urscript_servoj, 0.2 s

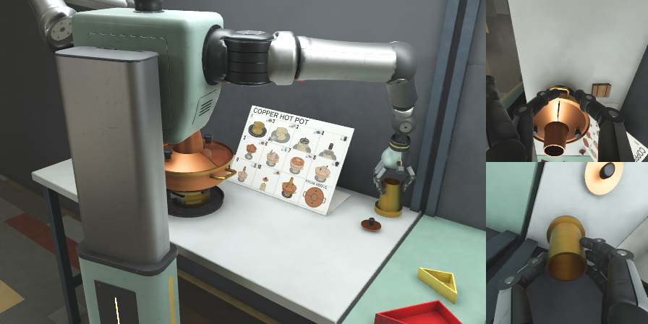R joints 89 62 -123 68 -50 12 -4, 547 -558 95, 13 3 -99, -26 97 0, 53, tips 0 -36 144, 23 28 146, 0 34 147, -23 25 146. L joints 134 55 -134 118 -73 17 -51, 462 326 324, 1 0 -100, 96 -29 1, 21, tips 0 20 145, 23 -102 129, 0 -19 146, -23 -103 129. Torso joints 851. Base. Camera -834 -577 748, 85 33 -40, 37 -93 1
servoj([1.5502, 1.0788, -2.1525, 1.1813, -0.8669, 0.2156, -0.0703]) # right
rq_move(148) # right
set_thumb([0.000, -0.036, 0.144]) # right
set_index([0.023, 0.028, 0.146]) # right
set_middle([0.000, 0.034, 0.147]) # right
set_ring([-0.023, 0.025, 0.146]) # right
servoj([2.3382, 0.9669, -2.3460, 2.0672, -1.2721, 0.2980, -0.8826]) # left
rq_move(212) # left
set_thumb([0.000, 0.020, 0.145]) # left
set_index([0.023, -0.102, 0.129]) # left
set_middle([0.000, -0.019, 0.146]) # left
set_ring([-0.023, -0.103, 0.129]) # left
set_torso([0.851])
set_base([0.000, 0.000, 0.0000])

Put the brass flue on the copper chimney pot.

servoj([1.6136, 1.1127, -2.1414, 1.2296, -0.9324, 0.1974, -0.0777]) # right
rq_move(178) # right
set_thumb([0.000, -0.020, 0.141]) # right
set_index([0.023, 0.021, 0.145]) # right
set_middle([0.000, 0.018, 0.144]) # right
set_ring([-0.023, 0.022, 0.145]) # right
servoj([2.3394, 0.9688, -2.3462, 2.0693, -1.2727, 0.2971, -0.8824]) # left
rq_move(211) # left
set_base([0.000, 0.000, 0.0003])
